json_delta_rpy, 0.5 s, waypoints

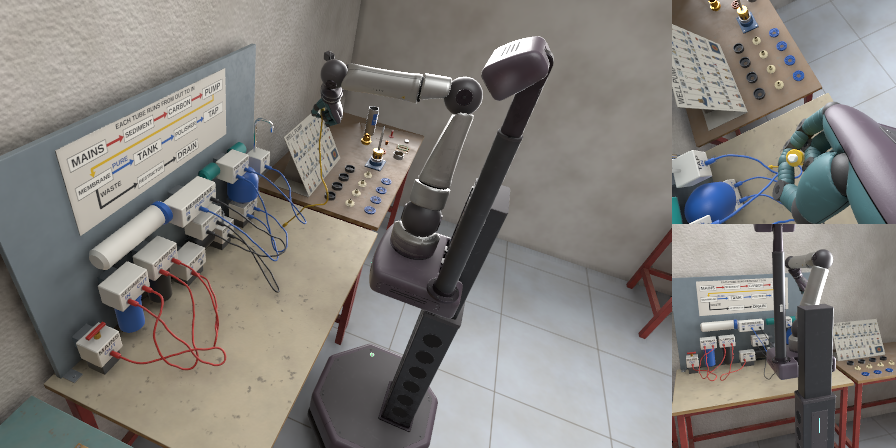R 485 -175 555, 66 -11 -74, -59 -68 -43, 0, tips 17 43 106, 19 51 108, 7 46 61, -10 44 54, -22 43 49. Base. Camera 44 1063 1161, 19 -76 -62, -93 -35 14

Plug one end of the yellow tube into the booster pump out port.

{"arm": {"position": {"x": -66.9, "y": -13.9, "z": -6.3}, "rotation": {"roll": -0.9, "pitch": 5.5, "yaw": -19.5}, "thumb": {"thumb_x": 8.0, "thumb_y": 29.2, "thumb_z": -28.0}, "index": {"index_x": 8.0, "index_y": -28.9, "index_z": -31.0}, "middle": {"middle_x": 0.0, "middle_y": -0.8, "middle_z": 1.1}, "ring": {"ring_x": 0.0, "ring_y": -1.0, "ring_z": 1.0}, "little": {"little_x": 0.1, "little_y": -0.1, "little_z": 1.0}}}
